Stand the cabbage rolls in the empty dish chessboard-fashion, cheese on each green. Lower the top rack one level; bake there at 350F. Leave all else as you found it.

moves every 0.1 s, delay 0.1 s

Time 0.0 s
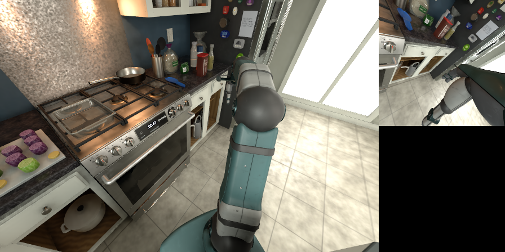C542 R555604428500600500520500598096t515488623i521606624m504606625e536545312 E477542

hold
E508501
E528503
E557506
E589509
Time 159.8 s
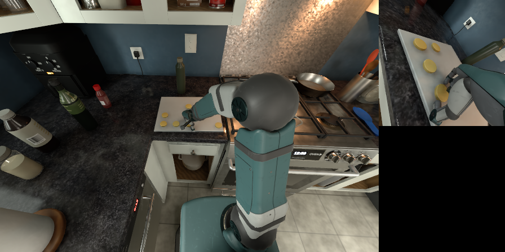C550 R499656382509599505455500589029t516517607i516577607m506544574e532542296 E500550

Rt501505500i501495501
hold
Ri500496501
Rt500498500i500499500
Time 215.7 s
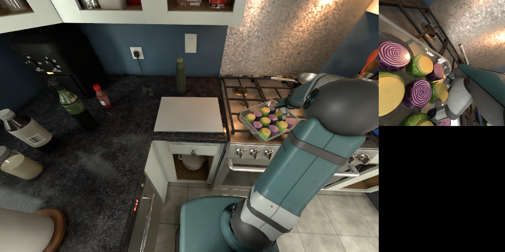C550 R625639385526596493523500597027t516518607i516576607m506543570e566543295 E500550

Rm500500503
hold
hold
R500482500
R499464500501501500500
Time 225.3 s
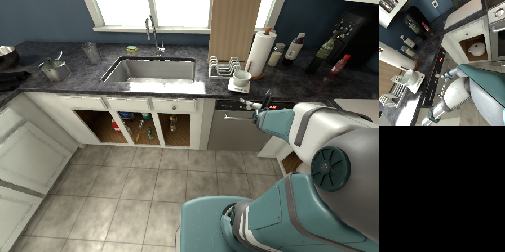C550 R574614379468530590586549515096t515488623i524606624m506606625e544533260 E500550

B499499431
R501500500 B499499428
B499499424
B499499421
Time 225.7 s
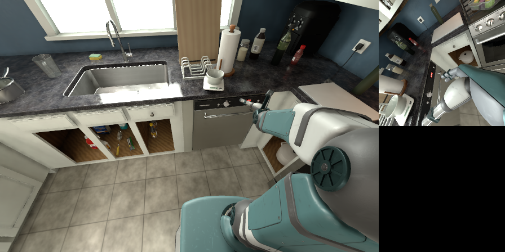C550 R574614379468530590586549514096t515488623i524606624m506606625e544533260 E500550

B499499419
B499499417
B499499416
B499499415
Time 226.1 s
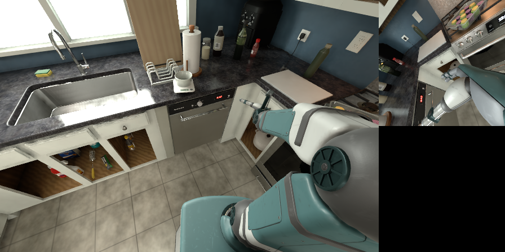C550 R574614379468530590586549514096t515488623i524606624m506606625e543533260 E500550

B499499414
B499498414
B499498414
B499498415
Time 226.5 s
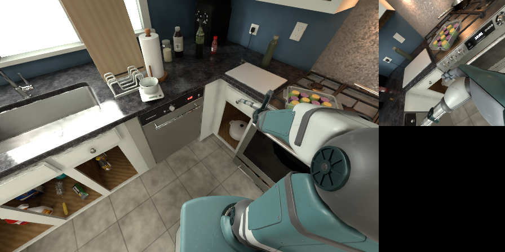C550 R574615379468530590586549514096t515488623i524606624m506606625e544533260 E500550

B499498415
B499498417
B499498419
B499498422
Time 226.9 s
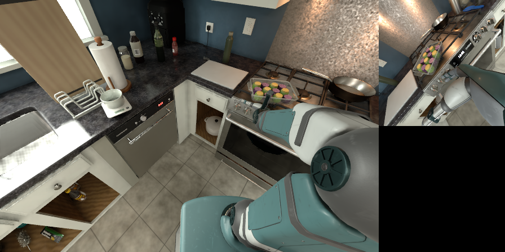C550 R574615379468530590586549514096t515488623i524606624m506606625e543533260 E500550

B499498425
B498498428
B498498431
B498498434
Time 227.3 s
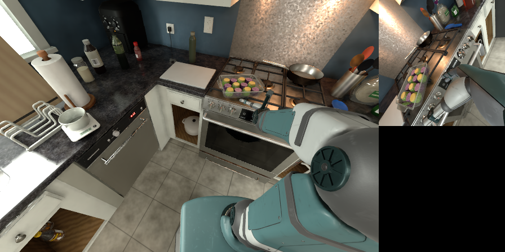C550 R574615379468530590586549514096t515488623i524606624m506606625e543533260 E500550

B498498439
B498497443
B498497447
R500500500 B498497453
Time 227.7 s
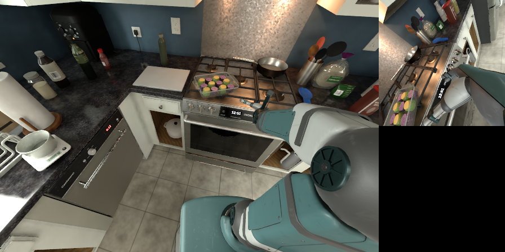C550 R574615379468530590586549514096t515488623i524606624m506606625e544533260 E500550

B498497458
B498497463
B498497468
R500500500 B499497474
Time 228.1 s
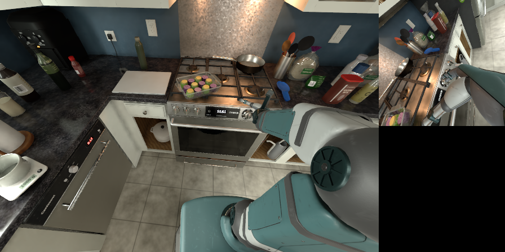C550 R574615379468530590586549515096t515488623i524606624m506606625e544533260 E500550

B499497480
B499497487
R499500500 B499497493
hold
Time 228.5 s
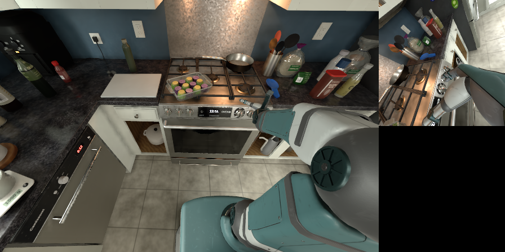C550 R574615379468530590586549515096t515488623i524606624m506606625e544533260 E500550

hold
hold
R505513502500504505500t500513502i500485501m500489500 B500500500
R509527504501507509500t500514502i500484501m500488500
